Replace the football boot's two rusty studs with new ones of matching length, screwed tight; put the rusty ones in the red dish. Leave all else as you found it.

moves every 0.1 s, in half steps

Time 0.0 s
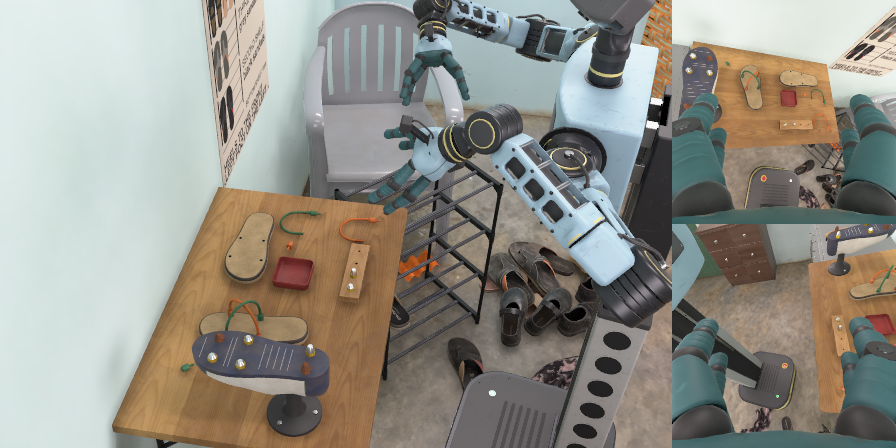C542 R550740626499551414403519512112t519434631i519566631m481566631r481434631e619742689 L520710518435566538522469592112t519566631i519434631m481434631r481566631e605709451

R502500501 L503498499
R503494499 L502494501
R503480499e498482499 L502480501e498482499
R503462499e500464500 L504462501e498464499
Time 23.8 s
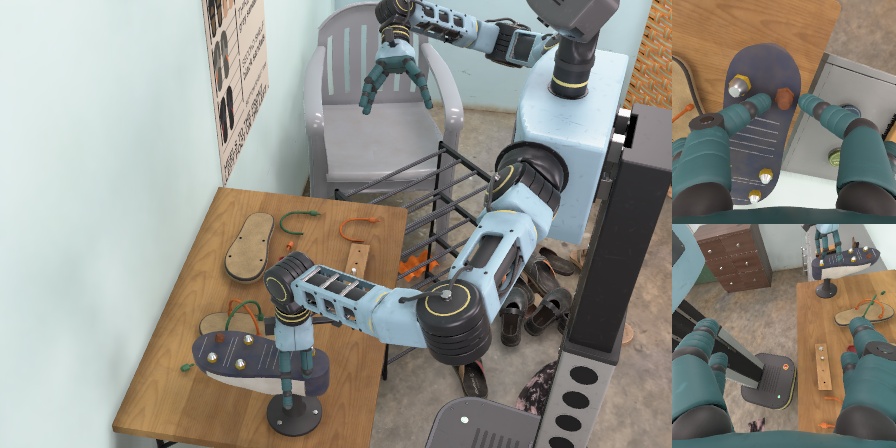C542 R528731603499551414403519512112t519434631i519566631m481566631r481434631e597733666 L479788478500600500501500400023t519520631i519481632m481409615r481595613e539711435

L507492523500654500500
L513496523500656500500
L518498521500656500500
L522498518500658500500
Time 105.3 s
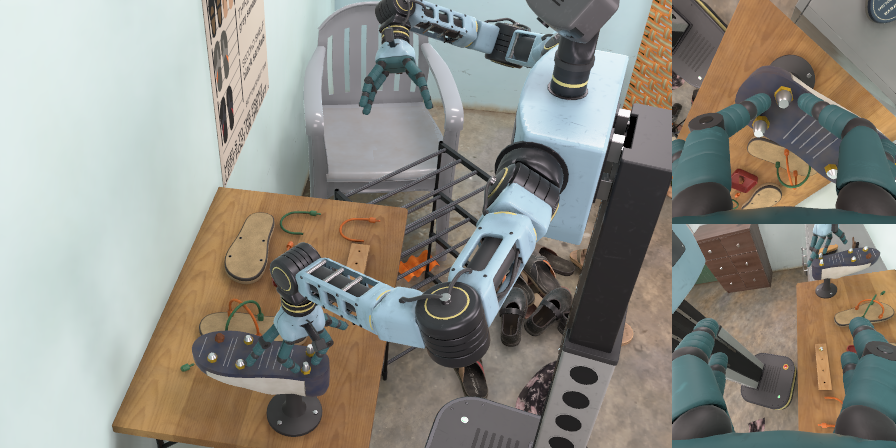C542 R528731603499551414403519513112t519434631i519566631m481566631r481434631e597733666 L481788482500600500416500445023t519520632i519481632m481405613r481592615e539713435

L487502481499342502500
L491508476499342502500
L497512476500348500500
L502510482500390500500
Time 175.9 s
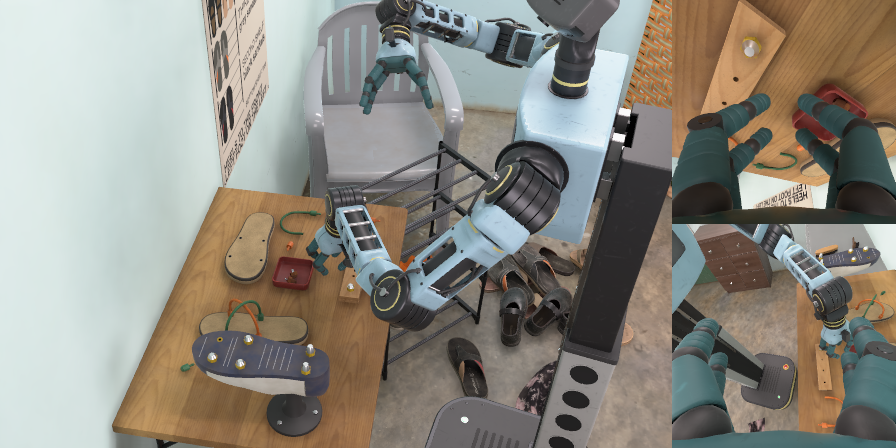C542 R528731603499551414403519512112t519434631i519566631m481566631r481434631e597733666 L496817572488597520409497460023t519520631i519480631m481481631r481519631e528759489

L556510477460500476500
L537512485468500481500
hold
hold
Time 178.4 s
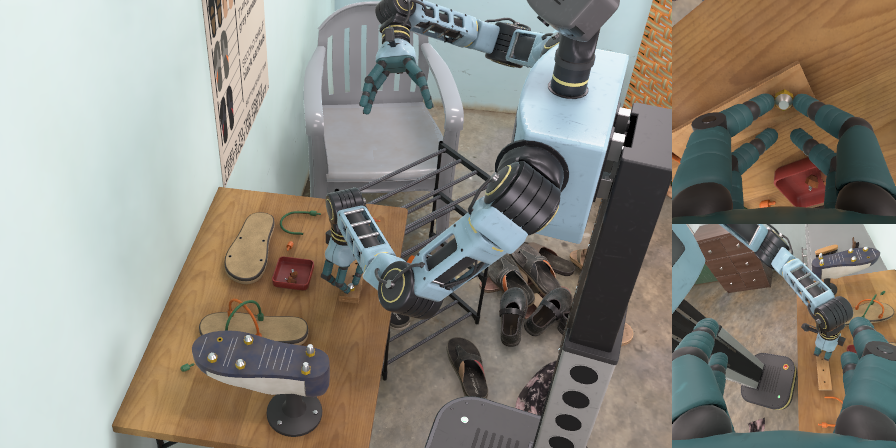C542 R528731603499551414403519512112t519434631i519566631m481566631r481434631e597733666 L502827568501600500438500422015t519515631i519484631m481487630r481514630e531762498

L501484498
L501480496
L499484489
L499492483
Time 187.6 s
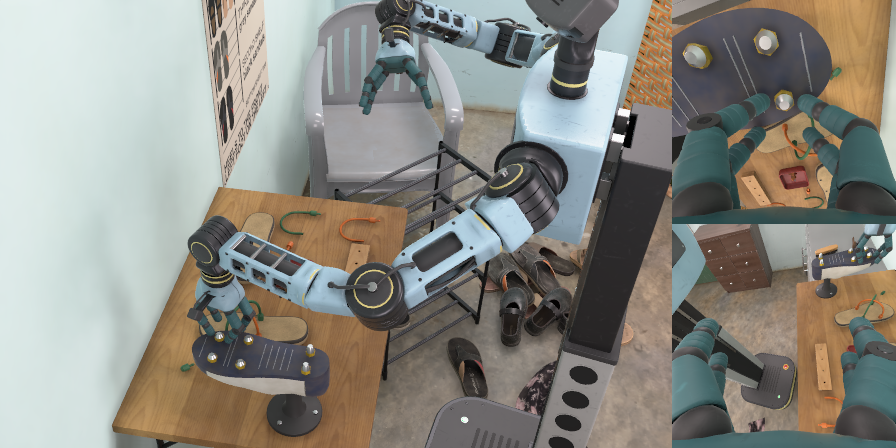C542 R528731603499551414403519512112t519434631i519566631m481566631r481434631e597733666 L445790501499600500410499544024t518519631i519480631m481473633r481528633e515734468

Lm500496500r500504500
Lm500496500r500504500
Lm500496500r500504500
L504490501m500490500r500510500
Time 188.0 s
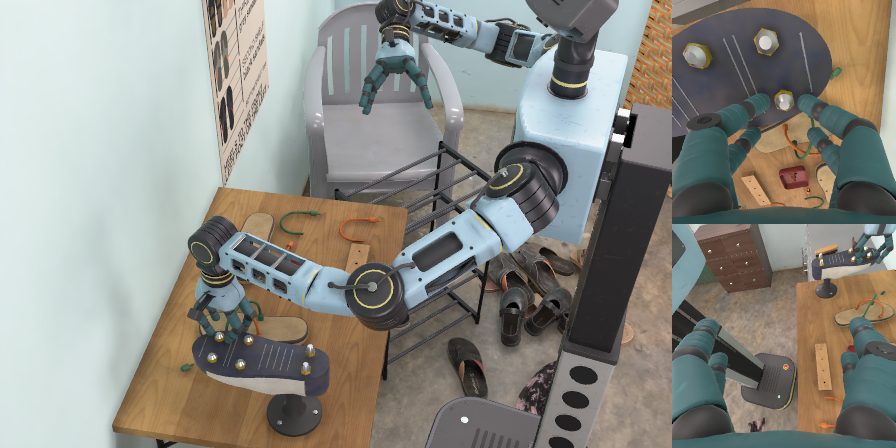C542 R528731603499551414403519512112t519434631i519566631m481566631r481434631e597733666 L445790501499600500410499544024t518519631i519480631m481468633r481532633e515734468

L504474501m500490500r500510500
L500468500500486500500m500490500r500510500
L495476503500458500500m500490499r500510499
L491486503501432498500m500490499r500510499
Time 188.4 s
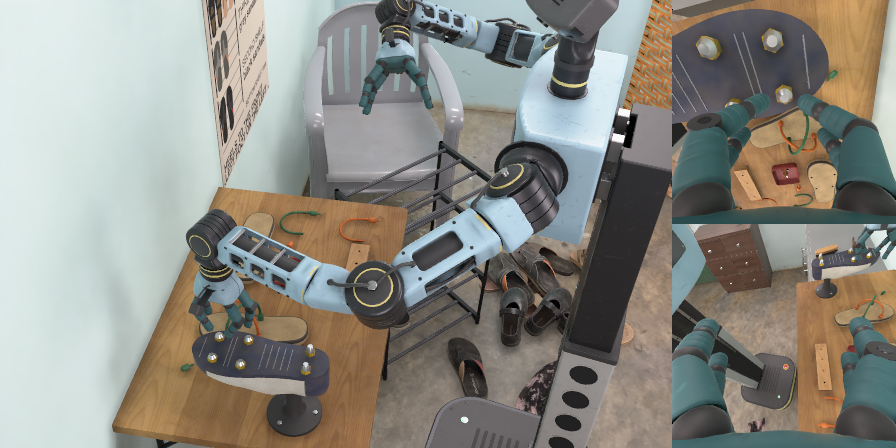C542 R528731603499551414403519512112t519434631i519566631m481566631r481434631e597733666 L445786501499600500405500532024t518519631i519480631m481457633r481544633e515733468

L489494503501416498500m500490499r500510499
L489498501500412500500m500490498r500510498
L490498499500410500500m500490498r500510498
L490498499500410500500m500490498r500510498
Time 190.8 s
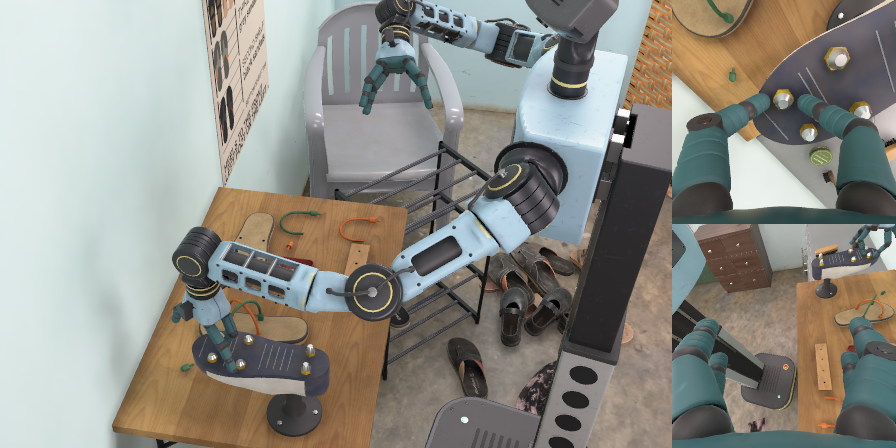C542 R528731603499551414403519512112t519434631i519566631m481566631r481434631e597733666 L440789493500600500572500430024t518519631i519480631m481417621r481585620e514738474

L502498501r500502499
Lm500499500
Lm500498499r500501500
Lr500501499
Lm500498499r500502499
Lm500498499
Lm500498499
Lm500497498r500502498
Lt500494500i500505500m500498499r500503498
Lt500492500m500497498
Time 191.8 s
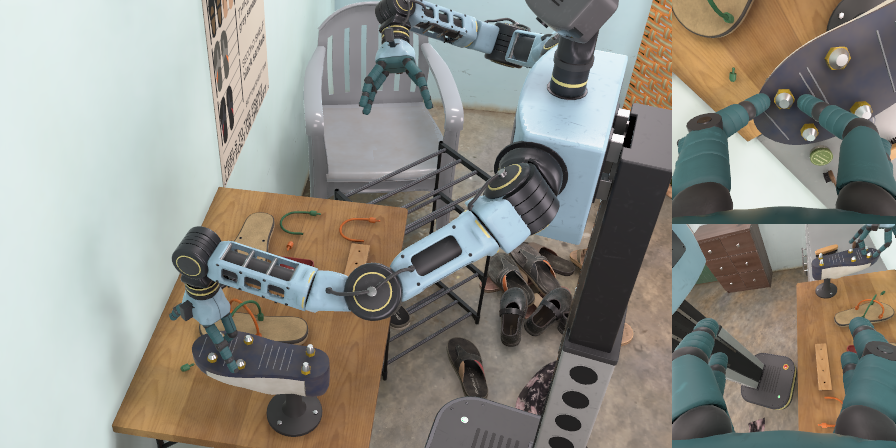C542 R528731603499551414403519512112t519434631i519566631m481566631r481434631e597733666 L440789493500600500571500430023t518519631i519480631m481412618r481589617e514737474

Lt500492500i500506500m500497498
Lt500492500i500506500m500497498r500501499
Lt501491499i500507499m500498498r500501499
Lt501490498
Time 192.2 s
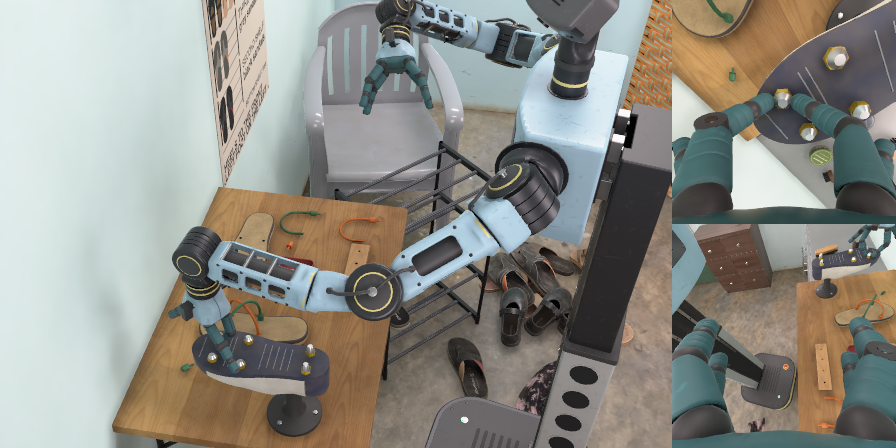C542 R528731603499551414403519512112t519434631i519566631m481566631r481434631e597733666 L440789493500600500571500430014t518513632i519484632m481408616r481591616e514737474

hold
Li500508498
hold
Li500508497
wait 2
L497500509499550502500
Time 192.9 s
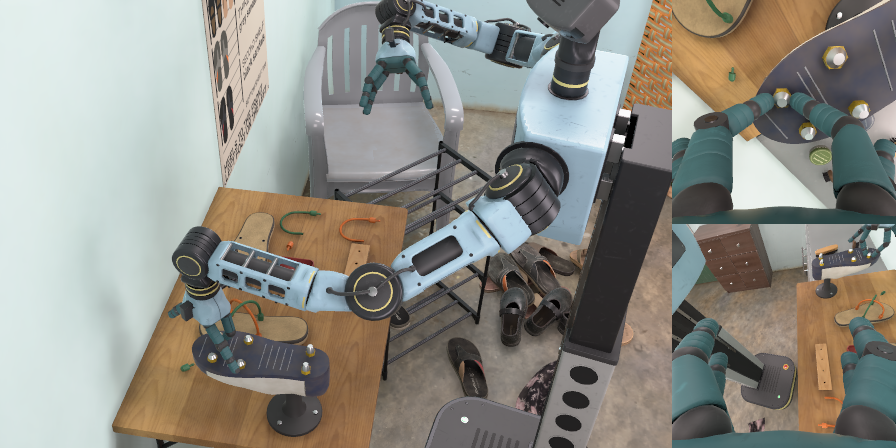C542 R528731603499551414403519512112t519434631i519566631m481566631r481434631e597733666 L440789493500600500571500429013t519513633i519483632m481408615r481592615e514737474

L492500516499598502500
L492502523500638500500
L495502528500654500500
L501500530500660500500e494492513
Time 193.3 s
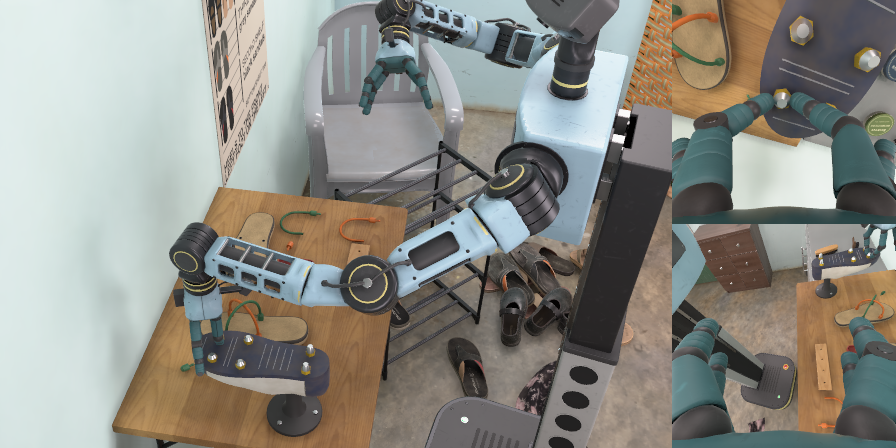C542 R528731603499551414403519512112t519434631i519566631m481566631r481434631e597733666 L438789496500600500506500400013t519513633i519483632m481408615r481592615e512735475

L508500528500660500500
L514500528500660500500
L520500523500660500500
L525502519500660500500
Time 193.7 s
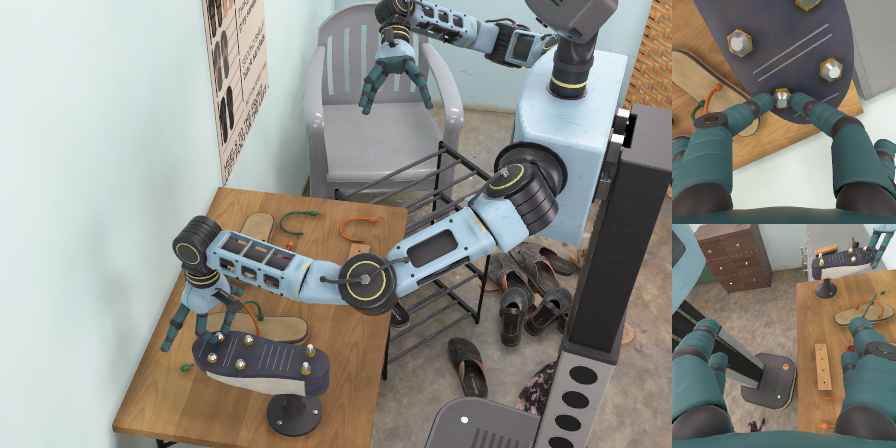C542 R528731603499551414403519512112t519434631i519566631m481566631r481434631e597733666 L439789500500600499426500432013t519513633i519484632m481408615r481592615e512734475

L529502514500662500500
L531502508500662500500
L533502502501660498500
L533502496501660498500
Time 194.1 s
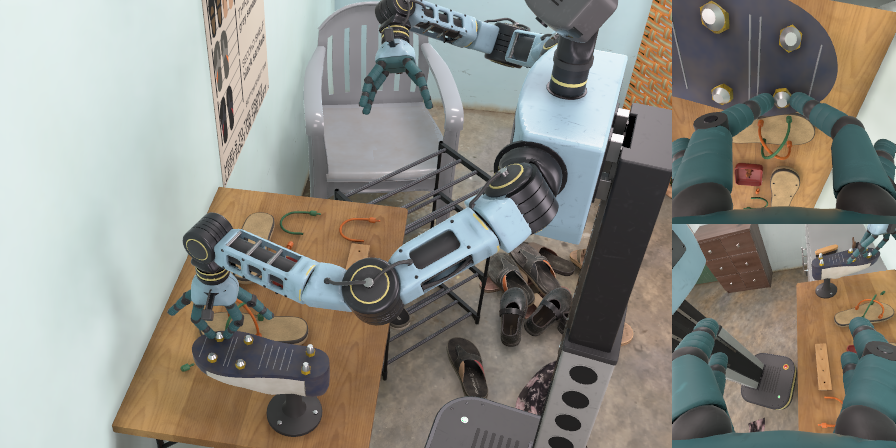C542 R528731603499551414403519512112t519434631i519566631m481566631r481434631e597733666 L443789501499600499401499515013t519513633i519484632m481408615r481592615e514734470

L531502489501660498500
L527502484501660498500e513496473
L522502478501660498500
L517502474501660498500
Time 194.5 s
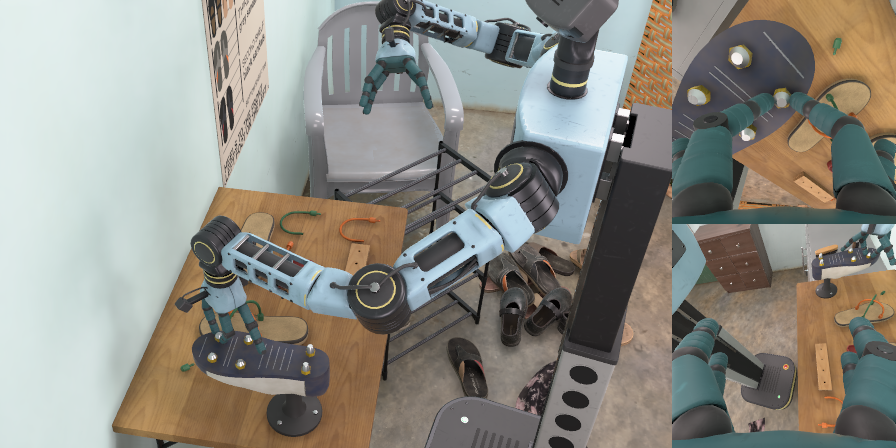C542 R528731603499551414403519512112t519434631i519566631m481566631r481434631e597733666 L447789500499600500440500580013t519512633i519483632m481408615r481592615e516732465

L511502472500660500500
L506502470500660500500
L499502470498662499500
L492502472498662499500
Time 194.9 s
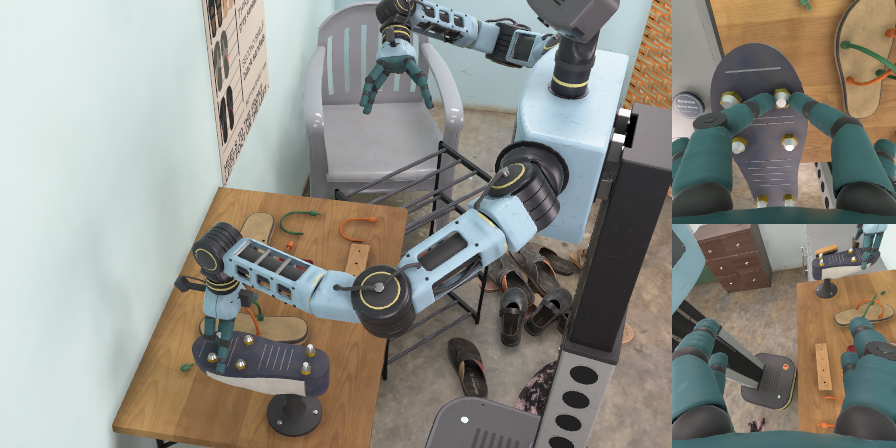C542 R528731603499551414403519512112t519434631i519566631m481566631r481434631e597733666 L448789495500600500536500593013t519512633i519483632m481408615r481592615e517730462

L487502475498660499500
L482502477500660500500
L478502484500660500500
L474502489500660500500
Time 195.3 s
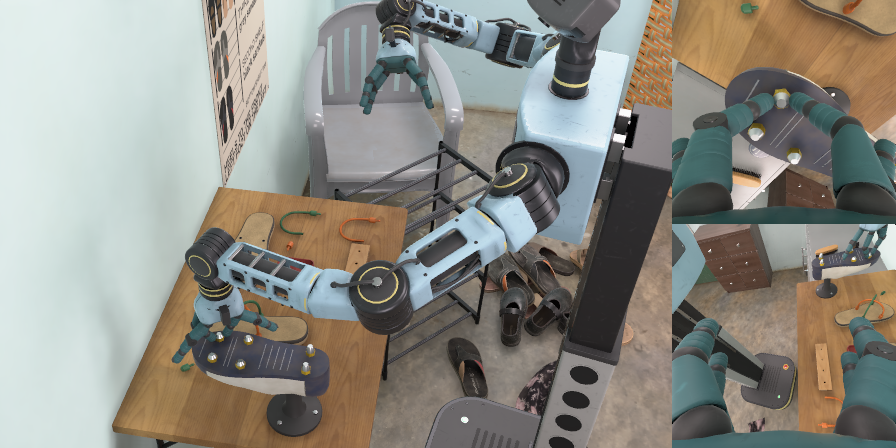C542 R528731603499551414403519512112t519434631i519566631m481566631r481434631e597733666 L445789492500600500591500542013t519512633i519483632m481408615r481592615e516728462

L474502496500652500500
L482502498497612501500
L489502501497564501500
hold
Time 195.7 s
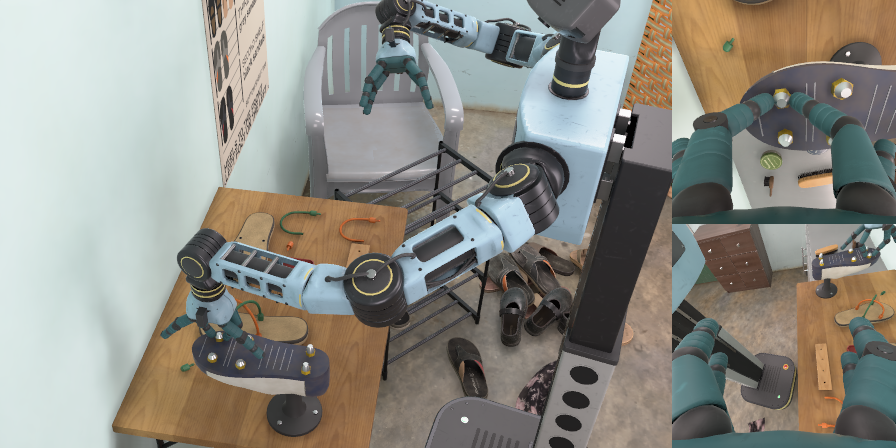C542 R528731603499551414403519512112t519434631i519566631m481566631r481434631e597733666 L442789492500600500596500473013t519512633i519483632m481408615r481592615e514727465

hold
hold
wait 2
Lt500506499i500497500
Lt500505498i500496500
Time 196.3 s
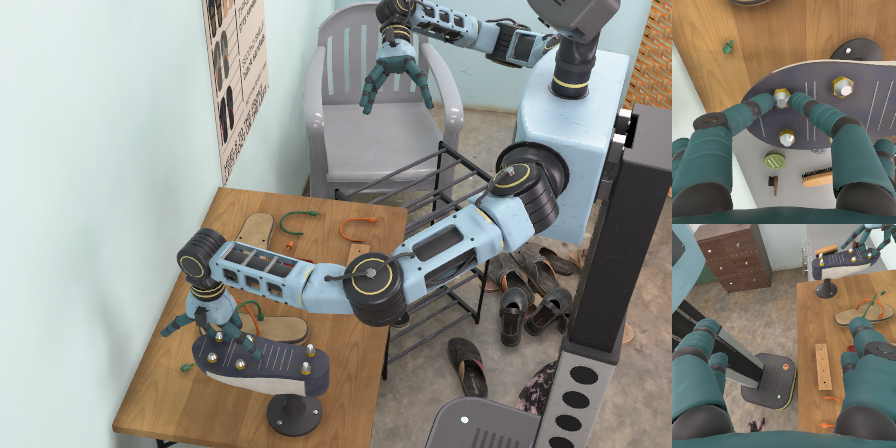C542 R528731603499551414403519512112t519434631i519566631m481566631r481434631e597733666 L442789492500600500596500471013t519512633i519483632m481408615r481592615e513727465

Lt500505498i500495500
Lt500506498i500497500
Lt500508500i500501500
L504496499t500507501
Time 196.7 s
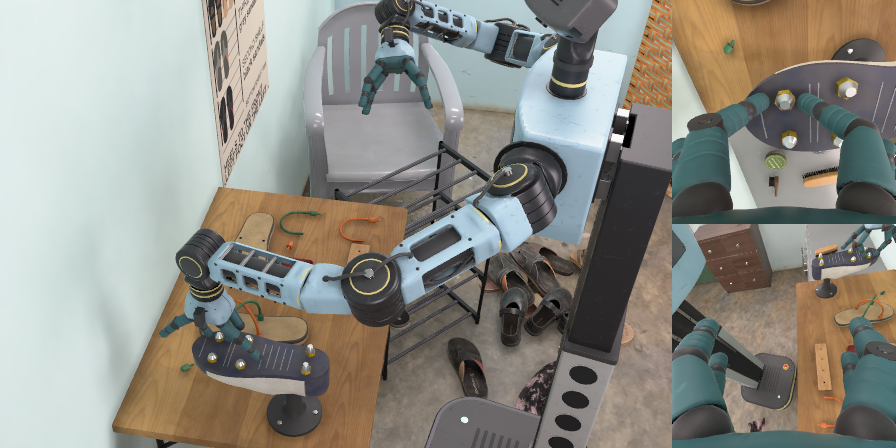C542 R528731603499551414403519513112t519434631i519566631m481566631r481434631e597733666 L442790492500600500596500472026t519521630i519479632m481408615r481592615e514727465

Lt500501501
Lt499497500i500500499
hold
hold
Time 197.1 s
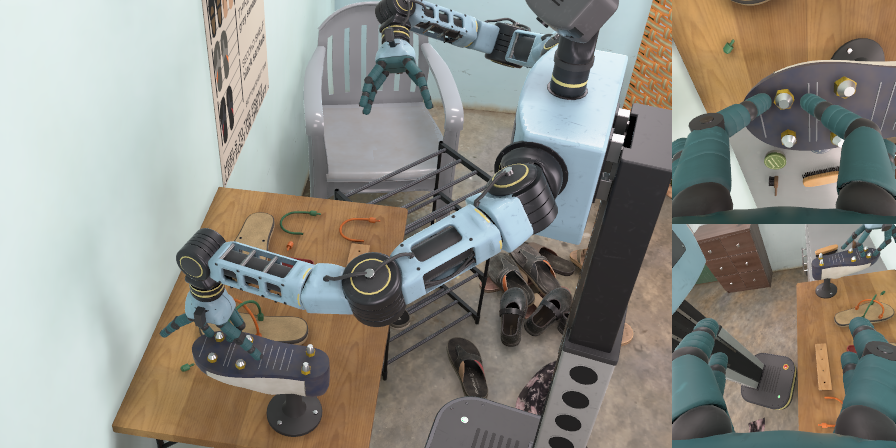C542 R528731603499551414403519513112t519434631i519566631m481566631r481434631e597733666 L442789492500600500596500472025t519522631i519481631m481408615r481592615e513727465

Lt500498500
Lt500499500
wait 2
L511498499500454500500
L517496499502408501500
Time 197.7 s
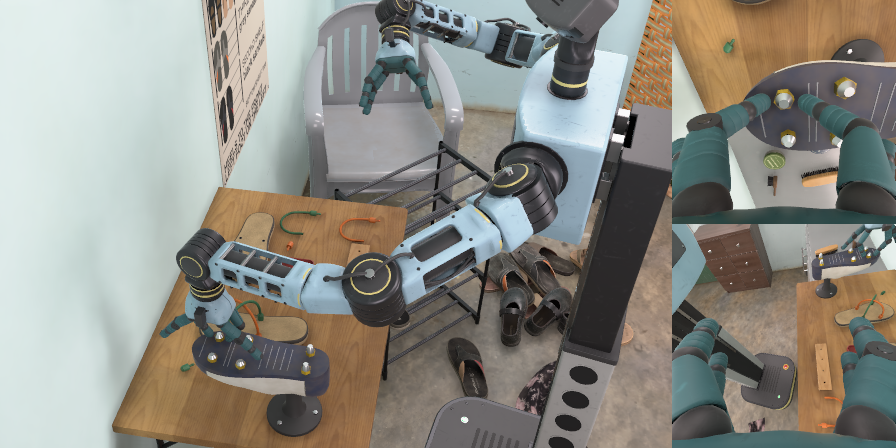C542 R528731603499551414403519512112t519434631i519566631m481566631r481434631e597733666 L442789492500600500597500476023t518520631i519480631m481408615r481592615e514727465

L525496500502370501500
L527496503500356500500
L525496508500352500500
L523498514500350500500e507516498
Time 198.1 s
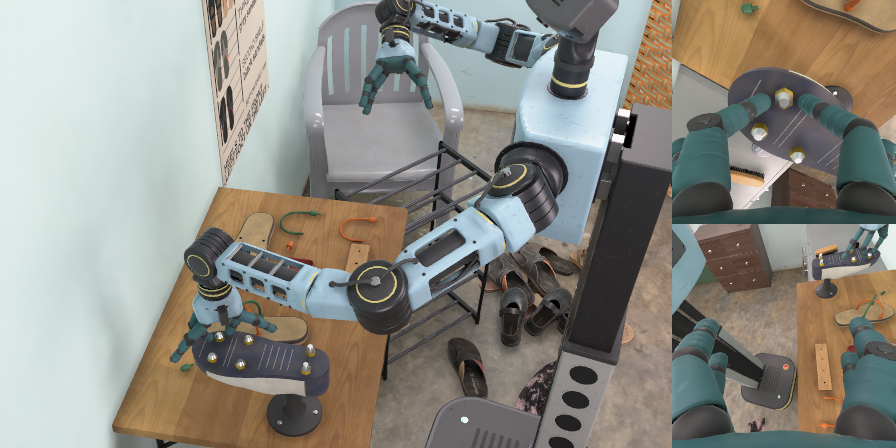C542 R528731603499551414403519512112t519434631i519566631m481566631r481434631e597733666 L445789492500600500587500549023t518520631i519480631m481408615r481592615e516728462

L519498519500350500500
L516498522500348500500
L511498523500350500500
L507498523502350501500
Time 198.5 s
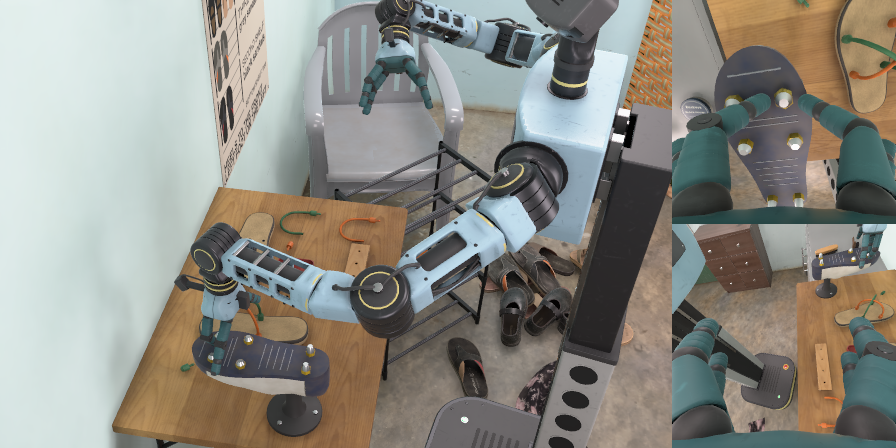C542 R528731603499551414403519512112t519434631i519566631m481566631r481434631e597733666 L448789496500600500522500598023t518520631i519480631m481408615r481592615e517730462

L501498523502350501500
L496498524500350500500
L491500522500350500500
L485500518500350500500
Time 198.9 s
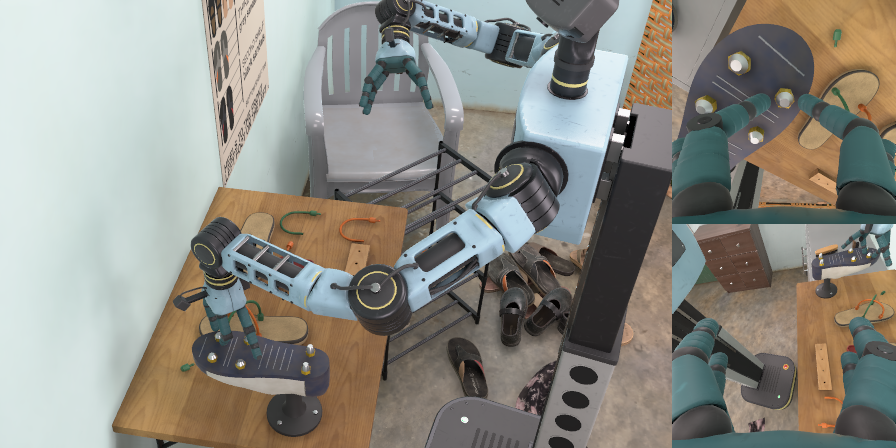C542 R528731603499551414403519512112t519434631i519566631m481566631r481434631e597733666 L447789499500600500442500582023t518520631i519480631m481408615r481592615e516732465

L484498516500350500500
L482498509500350500500
L480498504500348500500
L479498499499350502500e487512538
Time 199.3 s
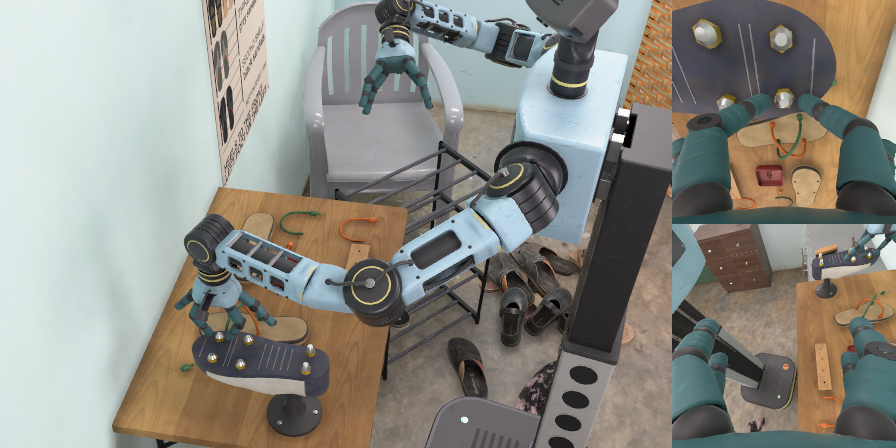C542 R528731603499551414403519512112t519434631i519566631m481566631r481434631e597733666 L444789501500600500401500511023t518520631i519480631m481408615r481592615e514733470

L480498497499350502500
L482500492500350500500
L484500486500350500500
L487498483500350500500
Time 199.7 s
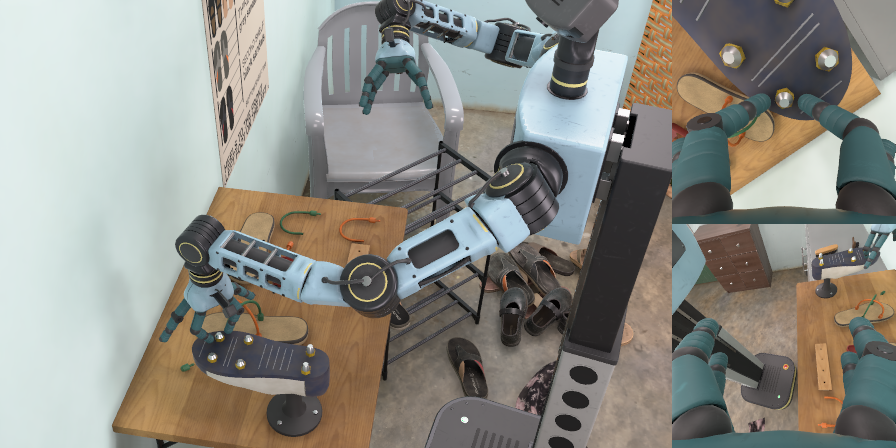C542 R528731603499551414403519513112t519434631i519566631m481566631r481434631e597733666 L440789500500600501425500434023t518520631i519480631m481408615r481592615e513734474

L492498479500350500500
L497498478500350500500
L502500475500350500500
L504500474498350499500
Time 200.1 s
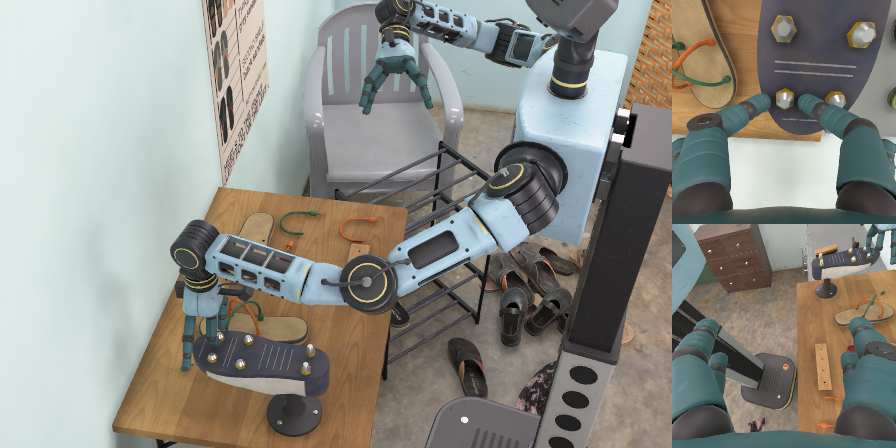C542 R528731603499551414403519512112t519434631i519566631m481566631r481434631e597733666 L438789497500600500499500400023t518520631i519480631m481408615r481592615e513735475

L510502476500350500500
L513502479500358500500
L513502485500396500500
L509500492
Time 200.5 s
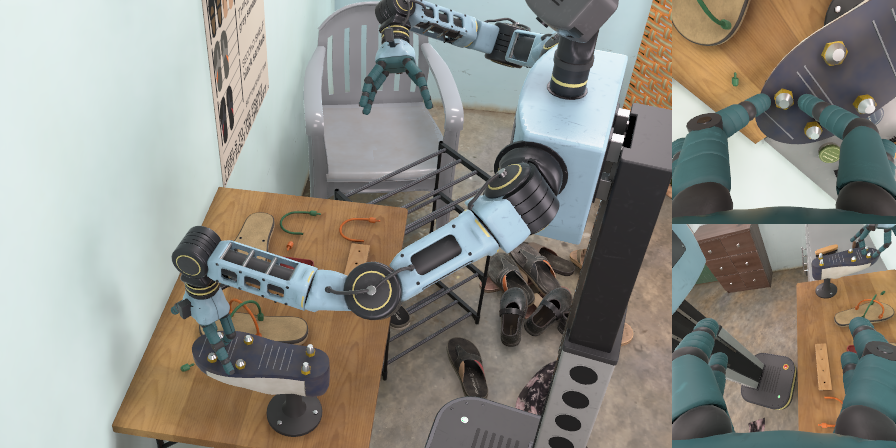C542 R528731603499551414403519512112t519434631i519566631m481566631r481434631e597733666 L439789494500600500564500424023t518520631i519480631m481408615r481592615e514737474

L505498497500476500500
hold
hold
hold
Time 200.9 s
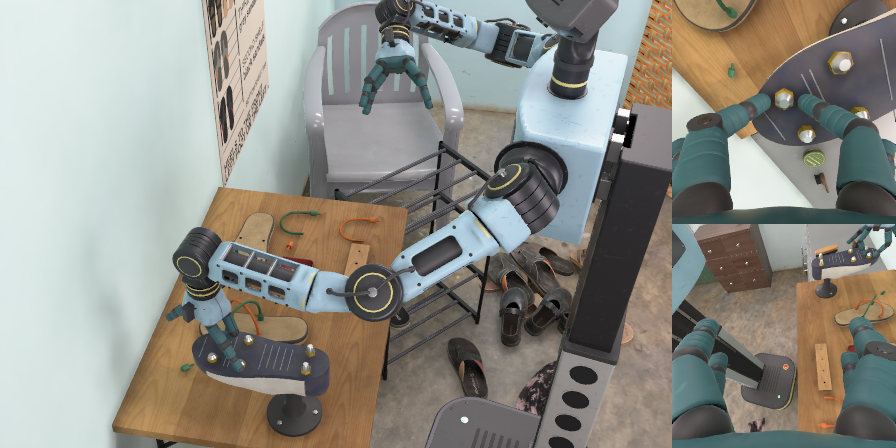C542 R528731603499551414403519512112t519434631i519566631m481566631r481434631e597733666 L440789493500600500577500436023t518520631i519480631m481408615r481592615e514737473

hold
Lt500492500i500505500
hold
Lt500492500i500505500
Lt500491499i500506500
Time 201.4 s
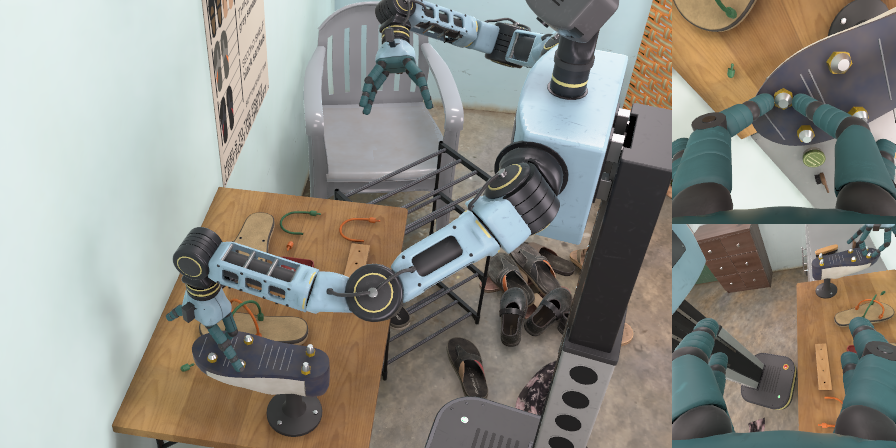C542 R528731603499551414403519512112t519434631i519566631m481566631r481434631e597733666 L440789493500600500577500436015t518515632i519484631m481408615r481592615e514737473

Lt500491499
Lt500490498i500506499
Li500507498
Li500508498
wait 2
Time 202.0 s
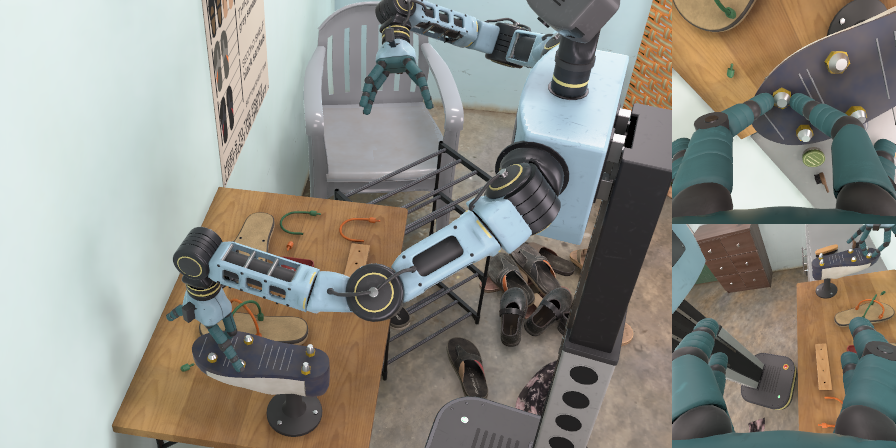C542 R528731603499551414403519512112t519434631i519566631m481566631r481434631e597733666 L440789493500600500576500436013t518512633i519483632m481408615r481592615e514737473

L495502509499548502500
L491502516499598502500e490492518
L491502522500638500500e487488521
L494502525500654500500
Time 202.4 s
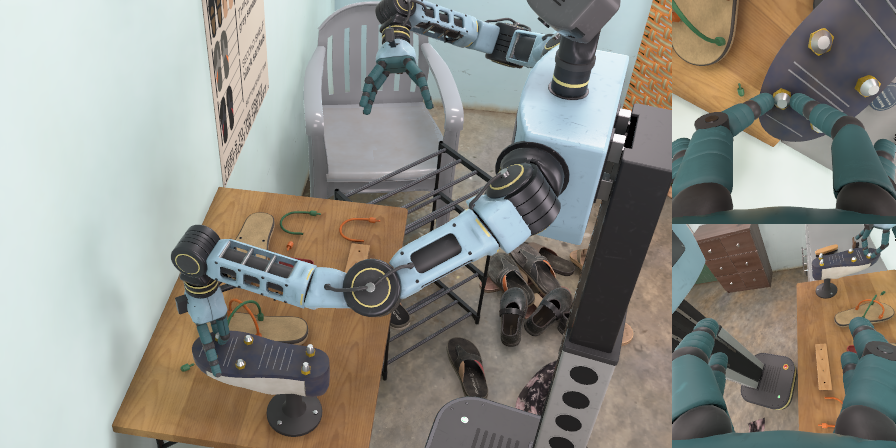C542 R528731602499551414403519512112t519434631i519566631m481566631r481434631e597733666 L439789494500600500545500411013t518513633i519484632m481408615r481592615e513736475

L499500529500658500500
L505500529499660502500
L510500527499660502500
L517502525500662500500
